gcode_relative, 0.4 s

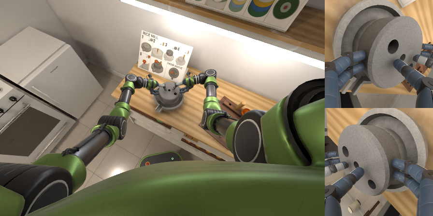R 574 -222 128, 12 59 -80, -6 -80 -60, 48, tips 0 -34 145, 12 30 145, -12 32 146. L 587 -102 127, -1 -56 -83, -12 -82 56, 48, tips 0 34 146, 12 -30 145, -12 -32 145. Base. Camera 94 -13 947, 40 -8 -91, -20 -98 0

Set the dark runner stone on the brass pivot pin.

T1 G91 G1 X-0.8 Y-4.6 Z-0.7 A0.0 B0.0 C0.0 S37.8
T1 M100 (thumb) 0.0 -8.4 0.1
T1 M100 (index) 0.0 12.3 6.9
T1 M100 (middle) 0.0 10.1 6.0
T2 G91 G1 X1.2 Y5.2 Z-0.5 A0.0 B0.0 C0.0 S38.0
T2 M100 (thumb) 0.0 7.8 0.0
T2 M100 (index) 0.0 -11.7 7.7
T2 M100 (middle) 0.0 -10.5 6.2
